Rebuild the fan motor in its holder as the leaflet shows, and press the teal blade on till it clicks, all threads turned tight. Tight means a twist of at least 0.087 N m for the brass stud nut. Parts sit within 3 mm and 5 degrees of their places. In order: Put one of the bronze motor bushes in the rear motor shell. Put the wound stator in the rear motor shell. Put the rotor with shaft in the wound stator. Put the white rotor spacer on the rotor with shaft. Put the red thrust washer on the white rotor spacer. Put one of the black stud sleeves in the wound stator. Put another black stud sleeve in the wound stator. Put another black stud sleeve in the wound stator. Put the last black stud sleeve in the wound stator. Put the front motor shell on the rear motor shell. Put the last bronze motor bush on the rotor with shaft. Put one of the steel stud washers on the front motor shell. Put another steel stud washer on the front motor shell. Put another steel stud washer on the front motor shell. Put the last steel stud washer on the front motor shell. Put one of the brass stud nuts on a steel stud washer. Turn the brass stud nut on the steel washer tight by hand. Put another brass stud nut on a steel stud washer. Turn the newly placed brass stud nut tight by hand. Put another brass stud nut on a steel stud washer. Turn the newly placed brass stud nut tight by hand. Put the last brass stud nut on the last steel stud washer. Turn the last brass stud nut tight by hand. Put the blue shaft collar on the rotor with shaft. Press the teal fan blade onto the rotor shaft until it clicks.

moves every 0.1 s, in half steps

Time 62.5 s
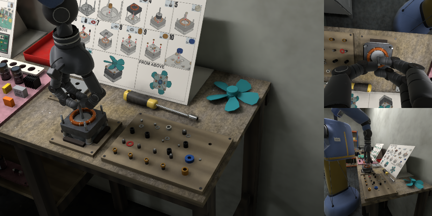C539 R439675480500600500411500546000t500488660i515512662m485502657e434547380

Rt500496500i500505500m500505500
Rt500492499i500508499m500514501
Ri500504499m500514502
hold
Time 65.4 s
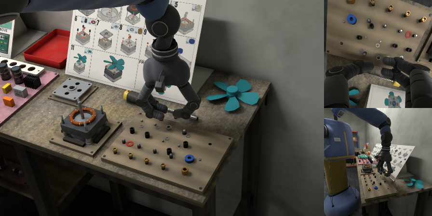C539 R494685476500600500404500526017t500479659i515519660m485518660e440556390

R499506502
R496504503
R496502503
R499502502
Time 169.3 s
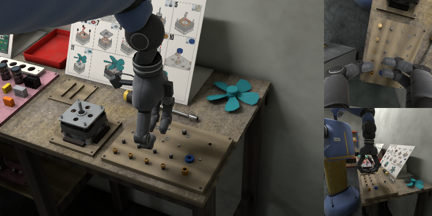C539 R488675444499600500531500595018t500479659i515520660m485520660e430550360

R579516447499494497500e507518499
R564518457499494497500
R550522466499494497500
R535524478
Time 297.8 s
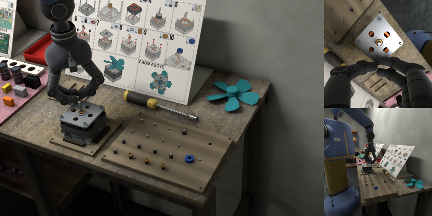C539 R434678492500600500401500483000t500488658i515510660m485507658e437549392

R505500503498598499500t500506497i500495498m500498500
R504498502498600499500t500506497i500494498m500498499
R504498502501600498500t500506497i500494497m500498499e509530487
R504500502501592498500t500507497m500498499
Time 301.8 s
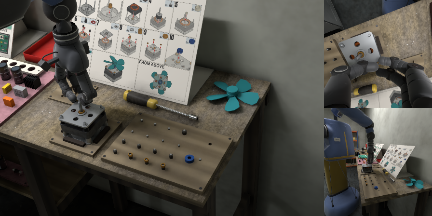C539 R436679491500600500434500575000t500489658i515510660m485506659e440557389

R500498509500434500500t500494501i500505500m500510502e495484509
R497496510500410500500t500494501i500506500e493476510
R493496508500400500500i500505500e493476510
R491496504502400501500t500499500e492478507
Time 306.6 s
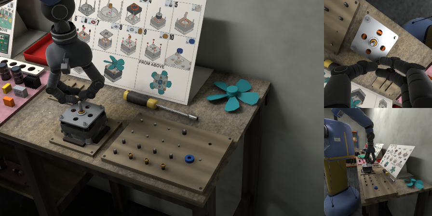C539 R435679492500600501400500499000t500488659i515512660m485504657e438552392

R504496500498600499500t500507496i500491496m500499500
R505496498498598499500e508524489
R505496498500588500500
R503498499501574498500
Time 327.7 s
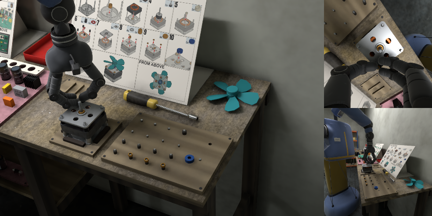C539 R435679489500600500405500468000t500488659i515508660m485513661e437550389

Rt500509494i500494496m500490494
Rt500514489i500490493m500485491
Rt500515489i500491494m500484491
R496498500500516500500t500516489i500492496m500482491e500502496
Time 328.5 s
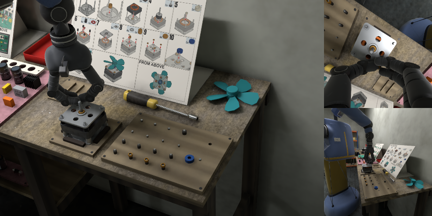C539 R435679488500600500400500507000t500489659i515500656m485513661e438552388

R494498503498556499500
R494498503498556499500i500494496m500480489
R494498503500556500500
R494500503501556498500
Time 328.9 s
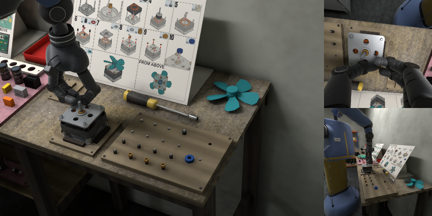C539 R434679488500600500412500548000t500489659i515501656m485513662e439554388

R495500504501554498500e504514497
R495498504498538499500
hold
R498500504500504500500
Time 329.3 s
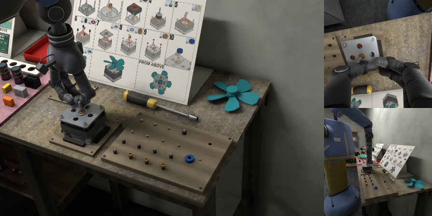C539 R433679489500600500425500567000t500489659i515501656m485513662e439556388

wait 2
Rt500512492i500495497m500486493
Rt500503498i500499499m500496498
Rt500499500i500501500m500501500
Rt500497500i500503500m500503500
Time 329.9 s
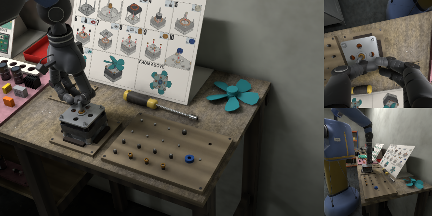C539 R433679489500600500426500567000t500488659i515501657m485513662e439556387

Rt500496500i500504500m500504500
Rt500494499i500510501m500505499
Rt500496499i500511502m500501499
Ri500509503m500499499
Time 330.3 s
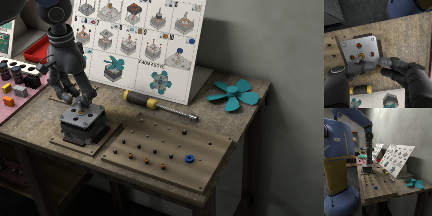C539 R433679489500600500426500567009t500483659i515511658m485517661e439556388

Ri500505502
hold
R499498502500488500500i500502501
R500498500500452500500t500501500
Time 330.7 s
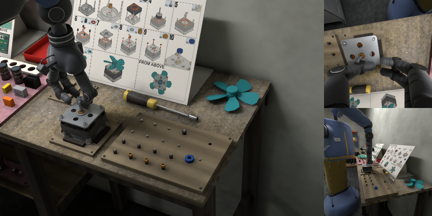C539 R434679489500600500420500560010t500482658i515515660m485516661e439556387

R501496498500422500500
R503496499500410500500e493480505
R504498502500406500500
R505498503500406500500
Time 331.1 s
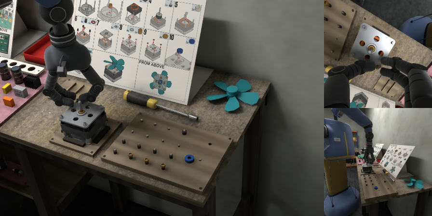C539 R434679489500600500400500497010t500483658i515515660m485516661e438552389

R504498502500418500500t500505500i500495500m500494499e494484503
R502496501500454500500
R499496502500486500500i500495500
Rt500501500i500495500m500499500
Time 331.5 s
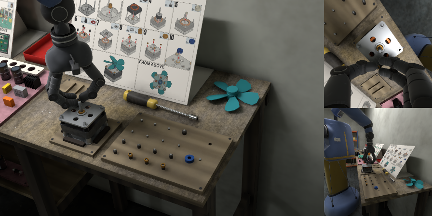C539 R435679489500600500405500468002t500487659i515511660m485512660e437549389

Rt500503498i500497499m500496498
Rt500509494i500493496m500491495
Rt500515489i500490492m500486491
Rt500516488i500490493m500485491
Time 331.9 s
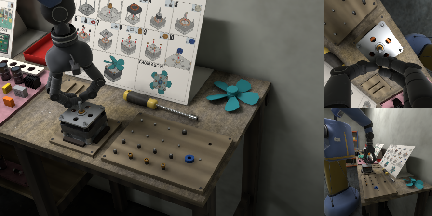C539 R435679489500600500405500468000t500488659i515504656m485513660e437549389

R497498501500508500500t500517489i500492496m500483491
R495498502500528500500i500495498
R493498501498546499500t500517488i500495498m500482490
R493498501498554499500t500518488i500494497m500481490e505514498
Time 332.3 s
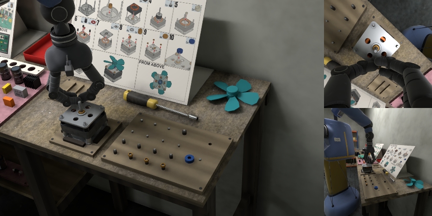C539 R435679488500600500400500491000t500488659i515501655m485513661e437551389

R492500502500556500500
R492500502500558500500
R494500503500556500500e505514496
R494500503498556499500
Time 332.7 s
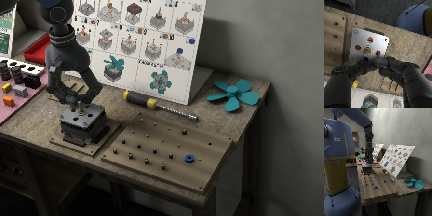C539 R434678488500600500406499533000t500489659i515500656m485513661e438553388

R494500503498556499500
R494500503498556499500
R495500504500548500500
R495500504500528500500t500518487i500494496m500480489
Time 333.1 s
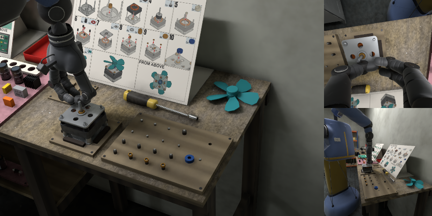C539 R433678489499600500424499565000t500489659i515500656m485513661e439556387

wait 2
Rt500517489i500494497m500481490
Rt500508495i500497498m500491496
Rt500499500i500501500m500500501
Rt500498500i500502500m500502500
Rt500497500i500503500m500504500
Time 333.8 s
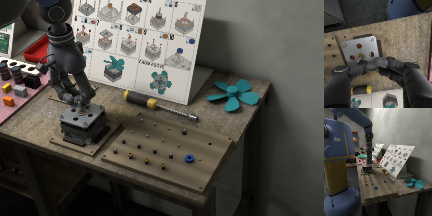C539 R433678489500600500425500567000t500488660i515501656m485513662e439557387

Rt500495500i500507501m500506500
Rt500496499i500511502m500503499
Ri500511503m500500499
hold
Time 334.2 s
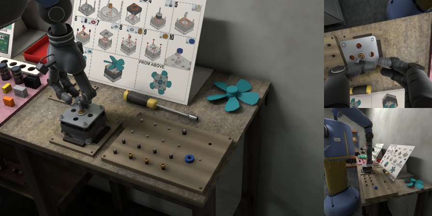C539 R433679489500600500425500566007t500483659i515509658m485517661e439557387

R499498502i500504502
Ri500502501m500499499
R500498500500474500500e497492501
R501498498500436500500
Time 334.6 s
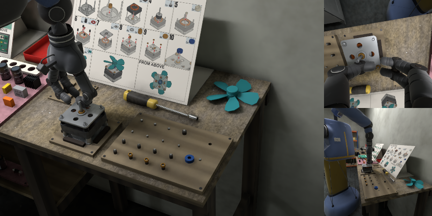C539 R433679489499600500424500565010t500483659i515515660m485516660e439556388

R503498499500412500500
R504498500500408500500e493480501
R506496501500408500500
R504496502500408500500t500502500i500499500m500498500
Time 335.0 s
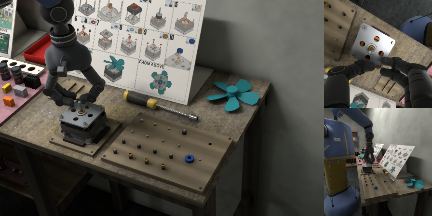C539 R435679488500600500400500498010t500483659i515515660m485516660e438551389

R501498503502434501500t500505500i500495500m500495500e495488502
R501498503500472500500t500505500
Rt500505500i500495500m500495500
Rt500504500i500495500m500499500
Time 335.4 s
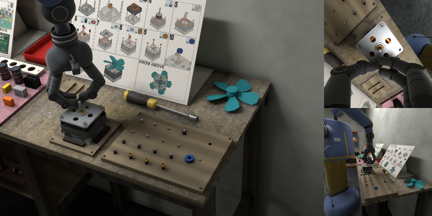C539 R435679489500600500405500468002t500487659i515511660m485512660e437549390

R497498501t500503498i500498499m500496498
Rt500509493i500494496m500490494
Rt500515489i500490493m500485491
R497498501500502500500t500516488i500490493
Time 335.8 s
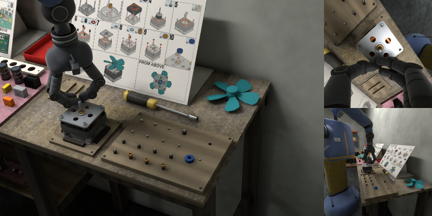C539 R435679489500600500405500469000t500488659i515504656m485513661e437549390

R496498500500522500500t500517488i500492496m500482490
R493498501501548498500
R493498501501564498500t500518488
R493498501500570500500i500494497m500481490
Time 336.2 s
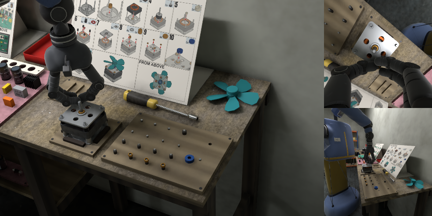C539 R435679489500600500400500498000t500488659i515501656m485513661e438552388

R492498502498570499500e506516497
R492500502498570499500
R494500503500570500500
R494500503500570500500e507518492
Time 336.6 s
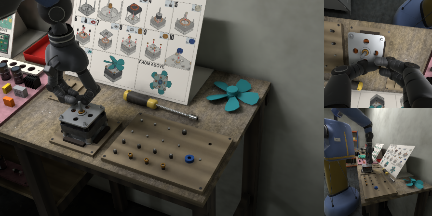C539 R434678489500600500413500548000t500489659i515500656m485513661e439555387

R495500504498550499500
Rt500518487i500493496m500479489
R496500503500504500500
hold
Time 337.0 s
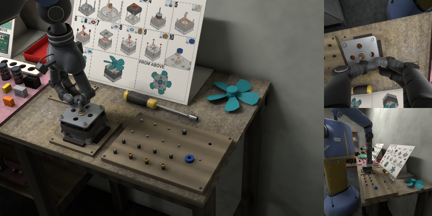C539 R433678489500600500426500567000t500489660i515500656m485513662e439556388

R499500502
hold
Rt500517488i500494496m500481490
Rt500508495i500497498m500491496
Rt500499500i500501500m500500501
Rt500498500i500502500m500502500
